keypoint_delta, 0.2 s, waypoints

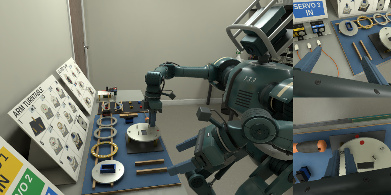R 37 416 757, 0 100 0, 29 0 -96, 13. L 91 325 405, -72 64 26, 35 1 94, 91. Base. Camera 495, 1 36 93, 100 -3 0

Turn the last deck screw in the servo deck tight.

R500500500486500492513500508 L500500500 B500500500
